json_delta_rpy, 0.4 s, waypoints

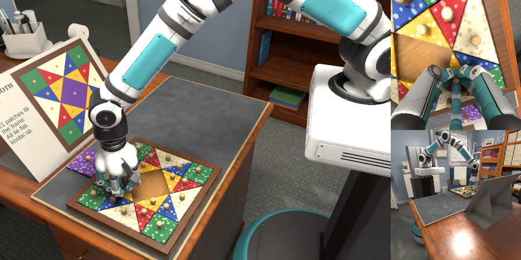R 588 287 56, 0 0 -100, 100 -3 0, 14, tips 0 -13 146, 13 -4 146, 9 12 146, -9 14 146, -14 -4 147. Base. Camera 241 770 704, 23 -74 -63, -95 -30 1

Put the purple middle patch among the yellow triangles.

{"arm": {"position": {"x": 0.2, "y": -0.3, "z": 5.4}, "grip": 0.15, "thumb": {"thumb_x": 0.0, "thumb_y": -7.4, "thumb_z": 0.1}, "index": {"index_x": 6.5, "index_y": -2.1, "index_z": 0.0}, "middle": {"middle_x": 3.7, "middle_y": 5.4, "middle_z": 0.1}, "ring": {"ring_x": -3.8, "ring_y": 4.4, "ring_z": 0.0}, "little": {"little_x": -6.3, "little_y": -1.6, "little_z": 0.0}}, "base": {"forward": 0.2, "left": 0.2, "turn_left": 0.0}}
